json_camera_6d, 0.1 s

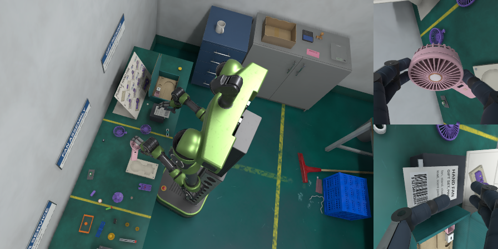R -158 -111 2002, -68 33 66, -73 -40 -56, 32, tips 0 11 133, 12 61 147, -12 61 147. L -323 128 1730, -64 -20 75, 38 76 53, 74, tips 0 47 145, 12 -44 147, -12 -45 147. Base. Camera 2666, 14 -43 -89
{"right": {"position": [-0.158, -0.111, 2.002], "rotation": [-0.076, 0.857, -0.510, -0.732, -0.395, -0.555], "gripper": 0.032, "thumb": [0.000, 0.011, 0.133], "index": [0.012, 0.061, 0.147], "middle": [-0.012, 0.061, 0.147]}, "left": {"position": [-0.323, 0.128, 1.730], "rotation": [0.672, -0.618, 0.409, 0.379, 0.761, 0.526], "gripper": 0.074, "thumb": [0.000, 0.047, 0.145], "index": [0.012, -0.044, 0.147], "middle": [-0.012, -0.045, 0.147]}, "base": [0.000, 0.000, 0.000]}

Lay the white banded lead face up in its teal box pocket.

{"right": {"position": [-0.142, -0.042, 1.988], "rotation": [-0.033, 0.879, -0.476, -0.775, -0.323, -0.544], "gripper": 0.033, "thumb": [0.000, 0.012, 0.133], "index": [0.012, 0.061, 0.147], "middle": [-0.012, 0.061, 0.147]}, "left": {"position": [-0.323, 0.128, 1.730], "rotation": [0.672, -0.617, 0.410, 0.379, 0.762, 0.525], "gripper": 0.060, "thumb": [0.000, 0.031, 0.144], "index": [0.012, -0.032, 0.146], "middle": [-0.012, -0.033, 0.146]}, "base": [0.000, 0.000, 0.000]}
